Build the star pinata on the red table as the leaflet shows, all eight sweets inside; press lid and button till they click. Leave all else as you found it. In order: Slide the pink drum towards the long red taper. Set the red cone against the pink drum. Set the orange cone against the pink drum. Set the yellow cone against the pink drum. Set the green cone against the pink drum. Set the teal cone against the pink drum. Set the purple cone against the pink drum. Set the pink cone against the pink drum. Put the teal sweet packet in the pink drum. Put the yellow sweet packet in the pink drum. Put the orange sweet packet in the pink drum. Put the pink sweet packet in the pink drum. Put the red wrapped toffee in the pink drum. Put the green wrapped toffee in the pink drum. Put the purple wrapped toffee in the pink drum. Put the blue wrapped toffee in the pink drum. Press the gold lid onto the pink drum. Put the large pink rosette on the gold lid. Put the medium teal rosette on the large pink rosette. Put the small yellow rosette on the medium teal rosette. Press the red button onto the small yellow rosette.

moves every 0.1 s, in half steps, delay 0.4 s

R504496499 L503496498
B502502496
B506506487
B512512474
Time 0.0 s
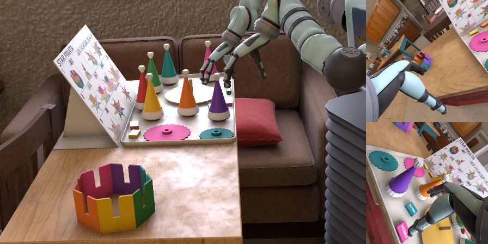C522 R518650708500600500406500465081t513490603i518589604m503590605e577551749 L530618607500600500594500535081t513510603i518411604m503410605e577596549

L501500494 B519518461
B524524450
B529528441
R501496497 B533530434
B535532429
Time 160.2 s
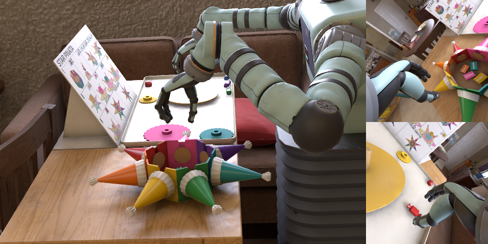C522 R493663777500600500400500500052t512507605i517571605m503572605e585616755 L489621558500600500595500469037t513485605i518436605m503436605e550603493

Rt500504500i500495500m500495500
Rt500504500i500495500m500495500
Rt500504500i500496500m500495500
R502498499t500505500i500496500m500495500
Rt500505500i500496500m500495500
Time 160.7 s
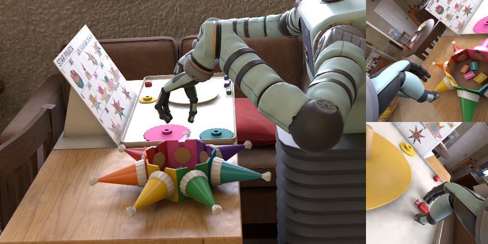C522 R492672777500600500400500501036t513514605i517562605m503563605e584621753 L489621559500600500595500469037t513485605i518436605m503436605e550603493

Rt500505500i500496500m500495500
Rt500506500i500496500m500495500
Rt500506500i501496500m500494500
Rt500506500i501496500m500494500
R502498499i500495500m500494499
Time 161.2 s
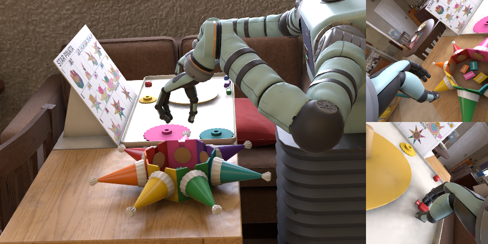C522 R493672776500600500400500501024t513520605i517556605m503556605e584621753 L489621558500600500595500469037t513485605i518436605m503436605e550603493

Rt500503499i500498500m500498499
Rt500509498i499497499m501498499
Rt501514496i499495498m501496498
R502494496t501518495i499492497m501495498
R499468488t501516495i500492497m500494497
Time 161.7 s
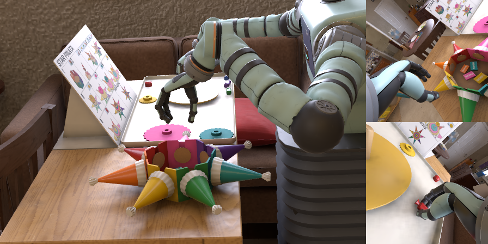C522 R492672776500600500400500501015t513523606i518551606m503550606e584621753 L489621558500600500595500469037t513485605i518436605m503436605e550603493

R496440473t501516495i500491497m500493497
R493436444
R491442416e507468510
R491450402e505474507
R493456398e496476505
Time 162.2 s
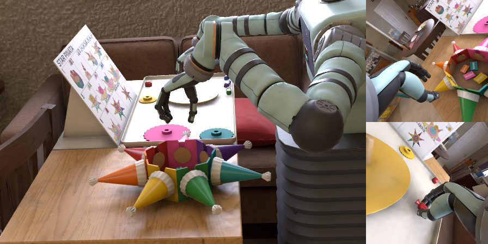C522 R492668775500600500400500501013t513525605i517551605m504550606e584619754 L489621559500600500595500469037t513485605i518436605m503436605e550603493

R494462397500496500500
R495466394499492498500
R496468393497490499500
R498470392498488501500
R499472393498488501500e463506496
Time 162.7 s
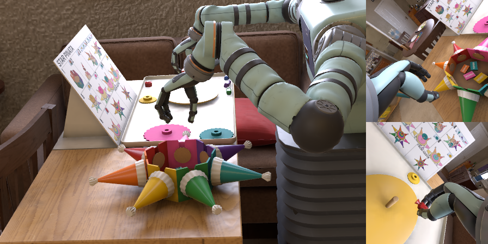C522 R489655751500600501400500501013t513525605i518551605m503550606e586610756 L489621558500600500595500469037t513485605i518436605m503436605e550602493

R499474393497488499500e454512493
R498474392497486499500e447514490
R500474391500486500500e439516486
R501476392500486500500e433520481
R501476392498486501500e430524476
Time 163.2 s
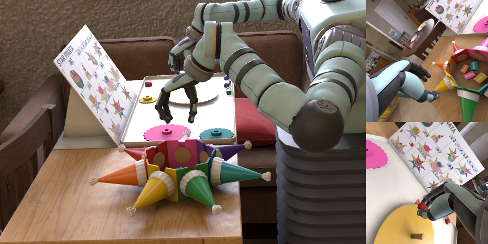C522 R488648722500600501400500492013t513525605i518551605m503550606e579607756 L489621558500600500595500469037t513485605i518436605m503436605e550602493

R501476392498484501500e422522469
R501478392497484499500e417520460
R502480394497486499500e417518453
R504480393500486500500e415514444
R503482391500486500500
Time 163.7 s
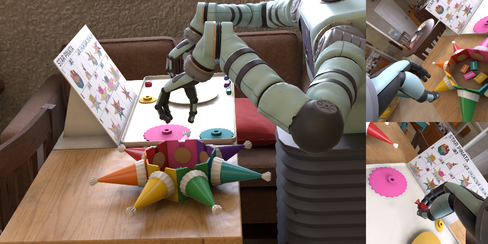C522 R488642693500600501402500479013t513525605i518551605m503550606e562612752 L489621558500600500595500469037t513485605i518436605m503436605e550602493

R503484391498488501500
R504484393498488501500
R504484393498488501500
R504488393497488499500e437504412
R504490393497490499500e445504409
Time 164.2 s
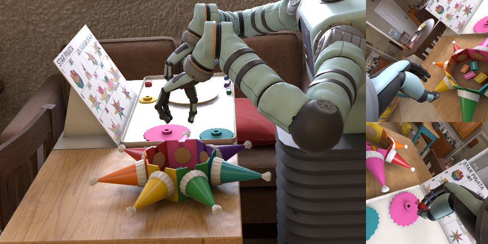C522 R487638663500600501406501466013t513525605i518551605m503550606e539615738 L489621558500600500595500469037t513485605i518436605m503436605e550602493

R503490396498492501500e450498406
R502494394e457496403
R502500394e467500399
R500506395e478502401
R498522399e490512405
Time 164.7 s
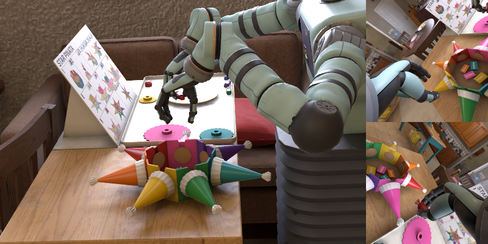C522 R487635633500600501410501457013t513525605i518551605m503550606e520615716 L489621558500600500595500469037t513485605i518436605m503436605e550602493

R498538409e500524415
R496566435
R493588461
R494598485
R497598499
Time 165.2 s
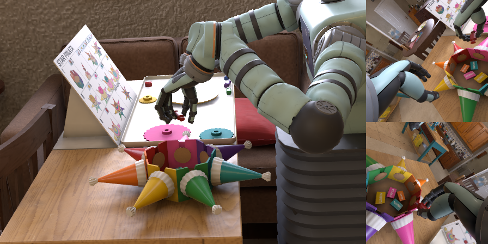C522 R487639604500600501410501456013t513525605i518551605m503550606e511614688 L489621558500600500595500469037t513485605i518436605m503436605e550602493

R501580504
R501556504
R501530504t500515495
hold
hold
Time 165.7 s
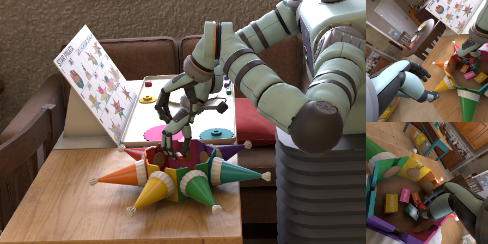C522 R485663596500600501410500456013t513525605i518551605m503550606e516626680 L489621558500600500595500469037t513485605i518436605m503436605e550602493

hold
hold
hold
R502498503
R503498505
hold
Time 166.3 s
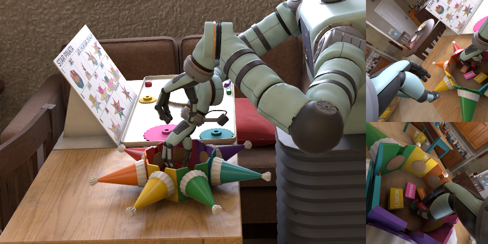C522 R485669596500600500410500456013t513525605i518551605m503550606e518630680 L489621558500600500595500469037t513485605i518436605m503436605e550602493

hold
hold
Rt500508498i500495499m500497499
R504496502t500501500i500499500m500499500
Rt500499500i500501500m500501500
Rt500499500i500502500m500502500
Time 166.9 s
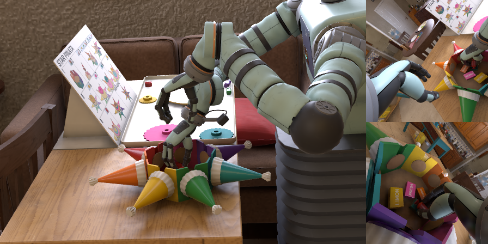C522 R485669596500600500410500456013t513525605i518551605m503550606e518631681 L489621558500600500595500469037t513485605i518436605m503436605e550602493

Rt500498500i500503500m500502500
R503490501t500498500i500503500m500503500
R503464501t500493499i500508499m500509499
R502434503t500493499i500509499m500510499
R502410506500496500500i500507500
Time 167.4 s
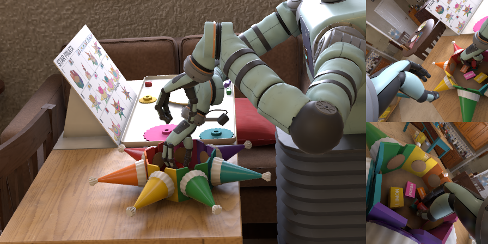C522 R486669597500600500410500456018t513523605i518553606m503552606e518631681 L489621558500600500595500469037t513485605i518436605m503436605e550602493

R506398508500490500500e475444505
R510396522500486500500
R513402540502482499500
R518418561502480499500
R523436579500480500500
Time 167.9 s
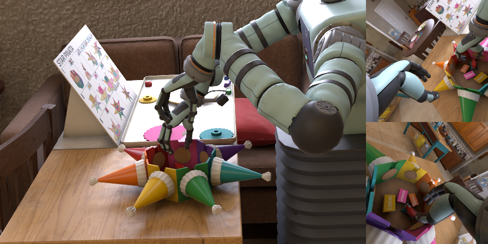C522 R486653597500600500411500454034t513516604i518562605m503562605e515626681 L489621558500600500595500469037t513485605i518436605m503436605e550602493

R526458594500480500500
R527476603501480497500e527504596
R528490604501480497500
R527498603502478499500
R527506605502478499500
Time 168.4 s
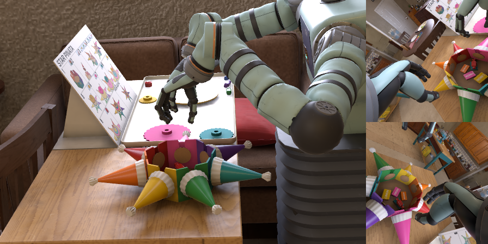C522 R490632612499600500421499439035t513515604i518563605m503563605e512613694 L489621558500600500595500469037t513485605i518436605m503436605e550602493

R527510605502478499500e572522594
R527512603502478499500e581522585
R527516603501476497500e589516579
R528518604502476499500e596510575
R527520603502478499500e598506564
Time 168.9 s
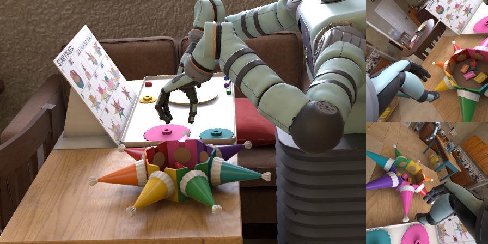C522 R497631640499600499434499424035t513515604i518563605m503563605e524616722 L489621558500600500595500469037t513485605i518436605m503436605e550603493

R527520603502478499500e598502554
R527522603502478499500e597500545
R527524603502478499500e593500536
R526524601502478499500e584496527
R528524600502478499500e577496520
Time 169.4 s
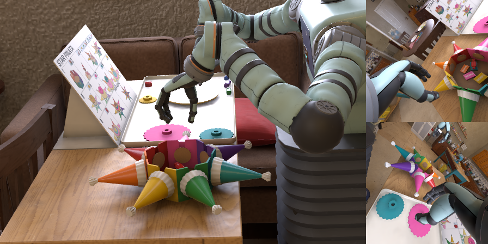C522 R505636668499600499452499412035t513515604i518563605m503563605e549620743 L489621558500600500595500469037t513485605i518436605m503436605e550603493

R529526602502480499500e570496513
R529528602503480498500e562496508
R529528599503480498500e552494505
R529528599502482499500e547494504
R529530599502484499500e538496503
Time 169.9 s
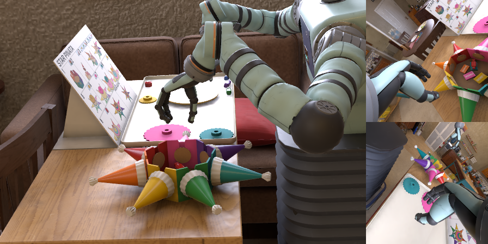C522 R513643698499600499474499404035t513515604i518563605m503563605e578621753 L489621558500600500595500469037t513485605i518436605m503436605e550603493

R531532598503486498500e533496502
R531534598503490498500
R532536592502494499500
R531540583
R524540559
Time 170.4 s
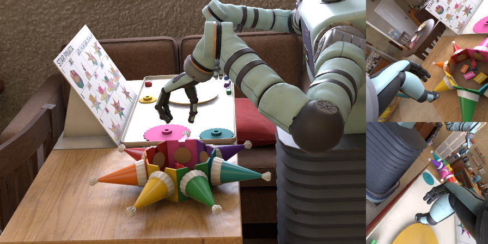C522 R520650722499600499489499401035t513515604i518563605m503563605e589620753 L489621558500600500595500469037t513485605i518436605m503436605e550603493

R516536533
R507522514
hold
hold
hold
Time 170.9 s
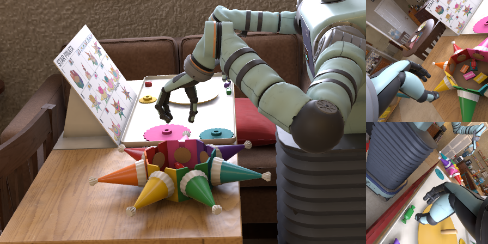C522 R527661742500600499492499400035t513515604i518563605m503563605e596621753 L489621559500600500595500469037t513485605i518436605m503436605e550603493

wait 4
Ri500501500
Rt500494501i499508501m500492496
Rt500485502i497517501m501481483
Rt500478500i496520500m502475467
Rt500481498i496518497m502483464
Rt500488497m501493478
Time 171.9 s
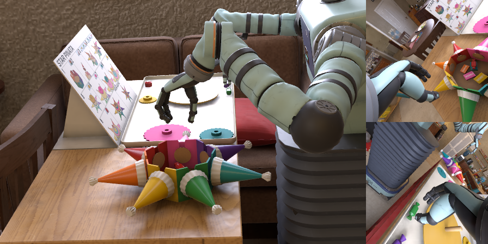C522 R527663743500600500492500400035t513515604i518563605m503563605e596622752 L489621558500600500595500469037t513485605i518436605m503436605e550603493

Rm500499490
Rm500500496
hold
Rt500510501i500495501
Ri500489502
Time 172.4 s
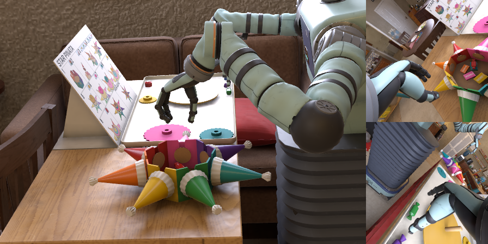C522 R527663743500600500492500400058t513492604i513588604m505537567e596622752 L489621558500600500595500469037t513485605i518436605m503436605e550603493

Ri500492501
Rt500506500i500494500
Rt500503500i500499500
Rt500508501i500494501m500500499
Rt500501500i500498500
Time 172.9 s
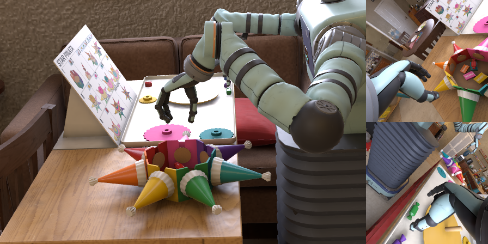C522 R527663743500600500492500400049t513498604i513581605m505537563e596622752 L489621558500600500595500469037t513485605i518436605m503436605e550603493

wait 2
Rm500500501
hold
R502512496t500505500i500495500
R502538496501496502500
R502546496t500505500i500495500e493538483
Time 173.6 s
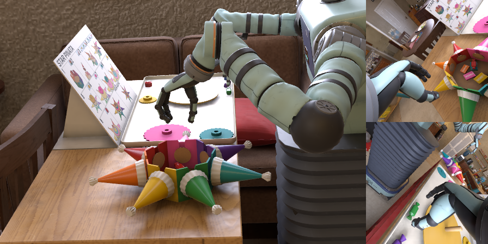C522 R527663743500600500492500400041t513503604i513576605m505537562e596622752 L489621558500600500595500469037t513485605i518436605m503436605e550603493

R501536497t500504500i500495500e494532485
R502520499t500504500i500495500e496518491
Rt500504500i500495500
Rt500504500i500495500
Rt500504500i500495500
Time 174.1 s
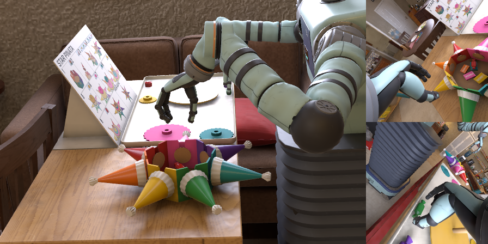C522 R527671743500600500494500400034t513507604i513571605m505537563e596627750 L489621558500600500595500469037t513485605i518436605m503436605e550603493

Rt500503500i500496500m500500499
Rt501508499i501492499m500500497
Rt501513498i501486498
Rm500500497
Rt501514498i502485497m500500497
R497484495
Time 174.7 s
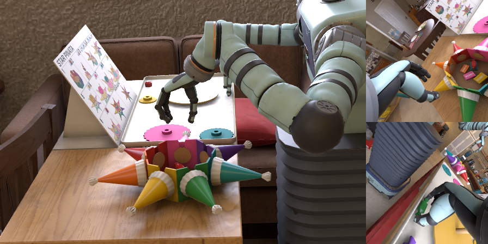C522 R527673743499600500494500400028t513511604i513567605m505537562e595629749 L489621558500600500595500469037t513485605i518436605m503436605e550603493

R489458484m500500497
R474440467i501486498
R460436445
R451440429m500500498
R451444422500502500500e447490505
R451448419498504501500e444496500
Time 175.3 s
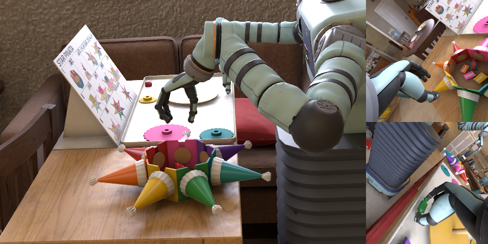C522 R526669741499600500494500400026t513512604i514565605m505537557e595627750 L489621559500600500595500469037t513485605i518436605m503436605e550603493

R452452417498504501500m500501498e440496498
R455454414498504501500e435496494
R457456413498506501500e432498489
R457456410498506501500e428500484
R460460406497506502500
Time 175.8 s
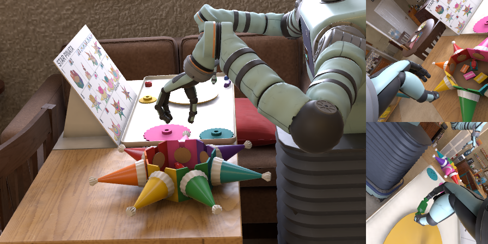C522 R513654723500600501493501400027t513512604i513566605m505537554e582622753 L489621558500600500595500469037t513485605i518436605m503436605e550603493

R461462405497506502500
R463464404498504501500
R464466403498504501500
R467470403498506501500e424506453
R469474400498506501500e424508446
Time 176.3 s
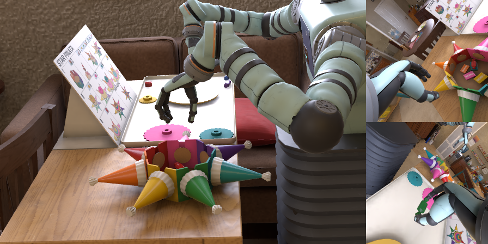C522 R500643699500600501488501401027t513512604i513566605m505538553e563621750 L489621558500600500595500469037t513485605i518436605m503436605e550602493

R471476398497506502500e426504442
R474480396497506502500e431502439
R479482396498506501500e434500433
R482486396498506501500e438500428
R485492394498506501500e446502425
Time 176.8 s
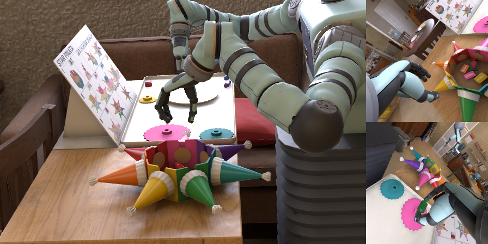C522 R490635673501600501483501401027t513512604i513566605m505538553e542620739 L489621558500600500595500469037t513485605i518436605m503436605e550602493

R488498394499506503500e453504421
R493502395499506503500e459506419
R499508393498506501500
R503516396498506501500
R507524398497506502500
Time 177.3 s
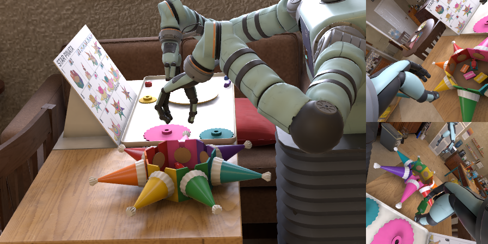C522 R484632644501600501478501402027t513512604i513566605m505538553e524619721 L489621558500600500595500469037t513485605i518436605m503436605e550602493

R514530400
R522538405499504503500e499528421
R528546410499506503500
R534556418498506501500
R536564426498504501500e510522452
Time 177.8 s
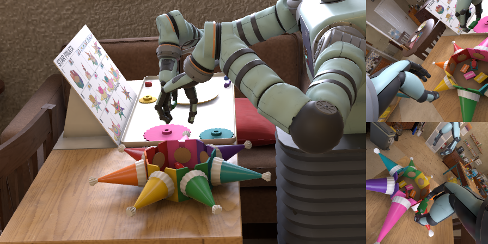C522 R483636616501600501473501404027t513512604i513566605m505538553e515620699 L489621558500600500595500469037t513485605i518436605m503436605e550602493

R538572439e514524464
R538580457498502501500
R529576472
R516560489
R506538498
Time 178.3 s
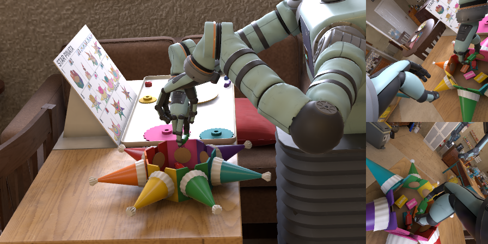C522 R490650592501600501469501405027t513512604i513566605m505538553e516626681 L489621558500600500595500469037t513485605i518436605m503436605e550602493

R501514502
hold
hold
hold
hold
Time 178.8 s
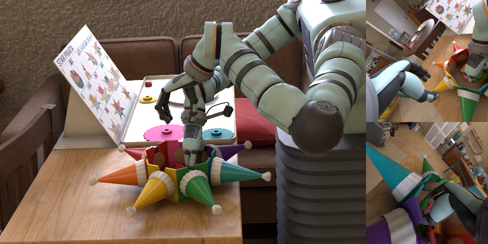C522 R495668585500600501468501405027t513512604i513566605m505538553e521635677 L489621558500600500595500469037t513485605i518436605m503436605e550602493

hold
R502498503
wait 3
R501494502t500507499i500493499
Rt499500500i500499500
Rt500499500i500501500
R504496502t500499500i500502500
Rt500498500i500502500
R502492503t500497500i500503500
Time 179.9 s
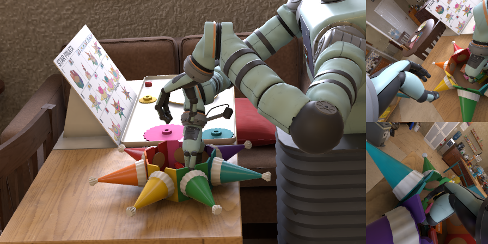C522 R495669585500600500468501405027t513512604i513566605m505538553e521635677 L489621558500600500595500469037t513485605i518436605m503436605e550602493

R501464502t500494500i500506500m500499503
R501432502m500500505
R500410507m500500505
R499400516m500500505
R497400534m500499504
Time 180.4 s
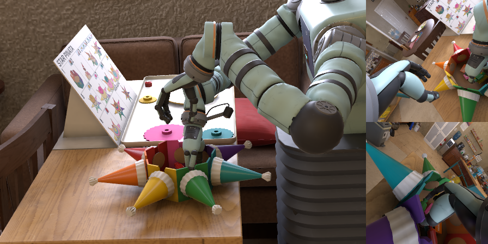C522 R495668585500600500468500405032t512509604i513569605m505538553e521635677 L489621558500600500595500469037t513485605i518436605m503436605e550602493

R496408554m500499504
R499426576500498500500
R503444593e496478576
R509464601e508490585
R514476605502498499500e518494590
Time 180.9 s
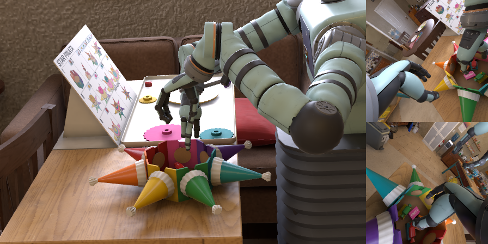C522 R495645589500600500468500405039t512504604i513574605m505537560e514623680 L489621558500600500595500469037t513485605i518436605m503436605e550602493

R520486606502496499500e528498593
R522494606501496497500e536502594
R525498607501496497500e545504593
R527502605e555502591
R527506605502496499500e564502589
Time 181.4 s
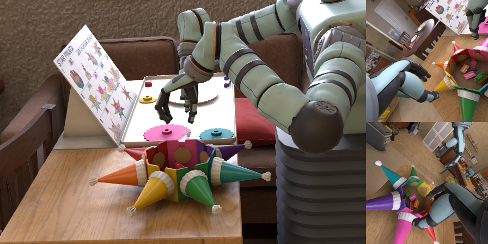C522 R496632613499600500469500405039t513504604i513574605m505536562e515617701 L489621558500600500595500469037t513485605i518436605m503436605e550602493

R528508604e574502585
R530510603502496499500e580500581
R530510603e588498575
R528514604501496497500e595496568
R528514604e600490560
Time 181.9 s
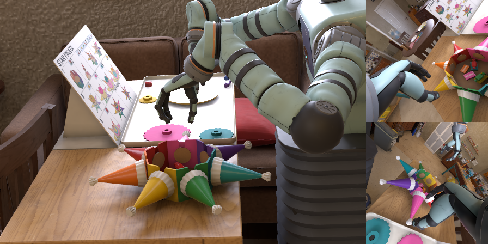C522 R502632641499600499472499404039t513504604i513574605m505536562e529618727 L489621558500600500595500469037t513485605i518436605m503436605e550603493

R528516604502496499500e601488551
R528518604e601488540
R527518603503498498500e597488530
R527520603503496498500e591490522
R527522603502496499500e585494514
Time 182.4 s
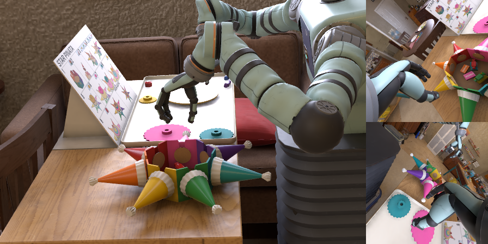C522 R511635672499600499475499403039t513504604i513574605m505536562e560617750 L489621558500600500595500469037t513485605i518436605m503436605e550603493

R526520604502496499500e575498506
R523522603
R523524603502498499500
R523524603502496499500
R522526602
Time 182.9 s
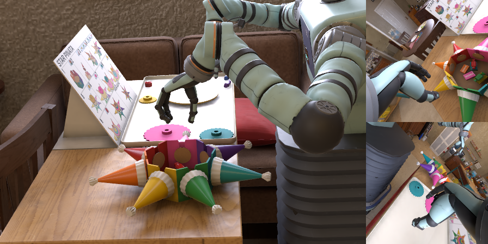C522 R517640697500600499478499402039t513504604i513574605m505536562e581616755 L489621558500600500595500469037t513485605i518436605m503436605e550603493

R520528603503498498500e522504497
R518528604
R517530602503498501500
R516534601503498501500
R512536599
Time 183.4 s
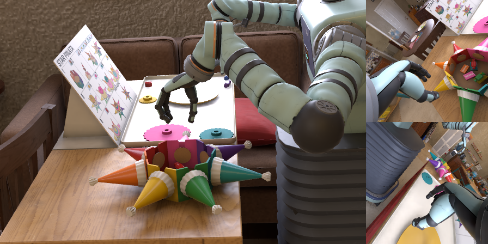C522 R523647725499600499481499402039t513504604i513574605m505536562e596616754 L489621558500600500595500469037t513485605i518436605m503436605e550603493

R510536588
R508538565
R505534538
R504520517
hold
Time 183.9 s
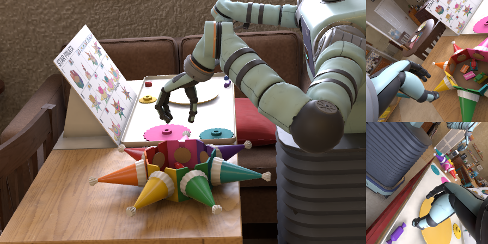C522 R527656753499600499483499401039t513504604i513574605m505536562e596616754 L489621558500600500595500469037t513485605i518436605m503436605e550603493

hold
hold
hold
hold
hold
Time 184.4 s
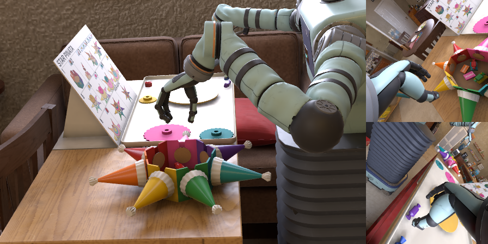C522 R527663762500600500483500401039t513504604i513574605m505536562e593619754 L489621559500600500595500469037t513485605i518436605m503436605e550603493

R501498497
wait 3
R502522499t500506500i500494500
R502546499500498500500e488538486
R502544499i500495500
R502530499t500504500i500495500
